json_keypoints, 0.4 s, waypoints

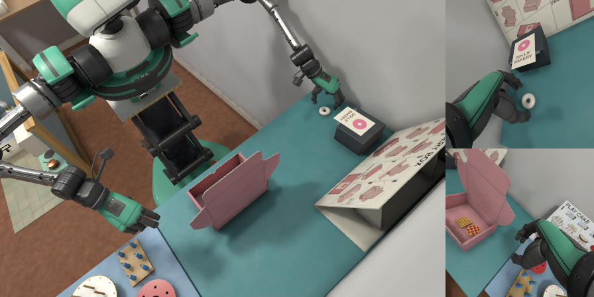R 506 -240 944, 0 18 -98, 94 34 7, 32, tips 15 24 124, 23 70 125, 6 70 126, -10 40 66, -21 39 60. L 495 509 792, 2 1 -100, -90 -43 -2, 61, tips 15 -8 125, 24 -85 126, 7 -85 126, -10 -40 66, -22 -39 59. Camera 921 -145 1633, -53 23 -82, 60 78 -17
{"right": {"points": [505.3, -261.4, 1062.2, 481.7, -248.7, 942.5, 530.1, -231.4, 945.8], "thumb": [14.6, 23.5, 123.9], "index": [23.3, 69.9, 125.0], "middle": [6.3, 70.3, 125.7], "ring": [-9.7, 40.0, 66.2], "little": [-21.2, 38.9, 60.1]}, "left": {"points": [493.2, 508.0, 911.9, 458.5, 491.6, 791.1, 532.1, 526.3, 792.7], "thumb": [14.6, -8.5, 124.5], "index": [23.6, -84.9, 125.5], "middle": [6.9, -84.8, 125.5], "ring": [-10.1, -40.0, 65.6], "little": [-21.7, -39.0, 59.2]}}

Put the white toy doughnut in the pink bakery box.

{"right": {"points": [505.5, -261.5, 1062.1, 481.6, -248.8, 942.3, 530.3, -231.4, 945.7], "thumb": [14.5, 23.8, 123.9], "index": [23.4, 70.4, 125.0], "ring": [-9.7, 40.1, 65.9], "little": [-21.2, 39.2, 59.3]}, "left": {"points": [494.3, 509.9, 872.0, 459.4, 493.5, 751.3, 533.0, 528.1, 752.7], "index": [23.6, -85.0, 125.5], "middle": [6.9, -85.0, 125.6], "ring": [-10.1, -39.9, 65.7], "little": [-21.0, -39.8, 58.7]}}
